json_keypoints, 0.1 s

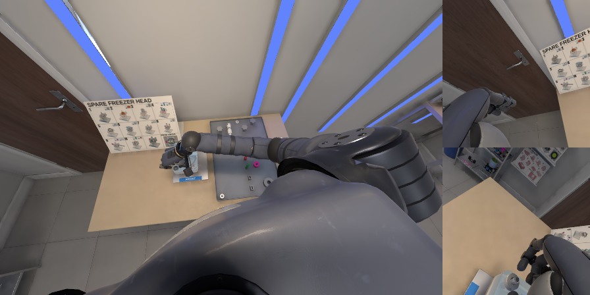R 407 39 156, 2 1 -100, 38 93 1, 17, tips 17 24 106, 17 69 108, 6 43 72, -10 42 62, -21 39 57. L 414 449 536, 0 0 -100, -100 0 0, 96, tips 15 12 123, 21 -106 124, 4 -106 125, -13 -107 122, -28 -104 102. Base. Head -29 62. Camera 106 -31 792, 41 -22 -89, -48 -88 0
{"right": {"points": [405.3, 38.2, 275.8, 400.4, 21.8, 155.5, 414.4, 56.1, 156.0], "thumb": [16.8, 24.1, 106.1], "index": [17.3, 69.0, 107.5], "middle": [6.2, 43.5, 71.9], "ring": [-10.1, 42.0, 62.2], "little": [-21.3, 38.8, 56.8]}, "left": {"points": [414.5, 448.7, 655.9, 356.4, 448.7, 535.9, 472.4, 448.7, 535.9], "thumb": [15.0, 12.0, 123.1], "index": [21.1, -105.6, 124.2], "middle": [4.0, -106.2, 125.3], "ring": [-12.6, -106.9, 121.5], "little": [-28.2, -104.4, 102.2]}, "base": [0.0, 0.0, 0.000], "head": [-0.503, 1.089]}

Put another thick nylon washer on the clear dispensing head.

{"right": {"points": [405.3, 38.1, 275.7, 400.4, 21.8, 155.5, 414.3, 56.1, 155.9], "thumb": [17.2, 24.4, 106.5], "index": [17.2, 69.5, 107.7], "middle": [6.2, 43.6, 73.3], "ring": [-10.1, 41.7, 63.9], "little": [-21.0, 38.7, 58.8]}, "left": {"points": [414.5, 448.7, 655.8, 356.5, 448.7, 535.8, 472.5, 448.7, 535.8]}, "base": [0.0, -0.1, 0.000]}
